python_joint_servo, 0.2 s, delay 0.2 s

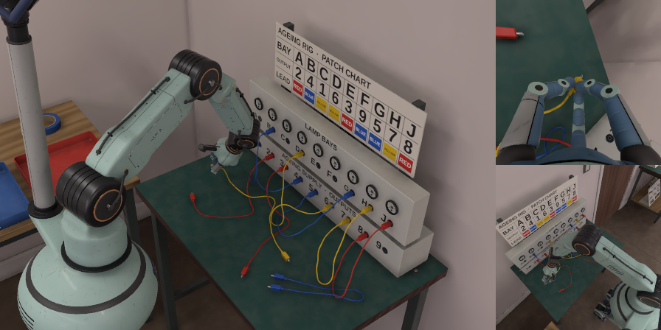R joints -15 55 92 60 41 -73, 490 289 830, -8 59 -80, 81 50 28, 5, tips 0 -14 146, 3 2 143, -11 7 146. Torso joints 312. Base. Camera -317 -1074 2090, 44 64 -63, 82 -57 0
arm.servo_j([-0.259, 0.956, 1.600, 1.047, 0.723, -1.270])
arm.gripper.move(0.005)
arm.move_thumb(0.000, -0.014, 0.146)
arm.move_index(0.003, 0.002, 0.143)
arm.move_middle(-0.011, 0.007, 0.146)
torso.move(0.312)
base.move(0.000, 0.000, 0.000)

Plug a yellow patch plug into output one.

arm.servo_j([-0.372, 0.841, 1.726, 1.011, 0.361, -0.799])
arm.gripper.move(0.000)
arm.move_thumb(0.000, 0.001, 0.138)
arm.move_index(-0.008, -0.005, 0.136)
arm.move_middle(0.006, -0.007, 0.134)
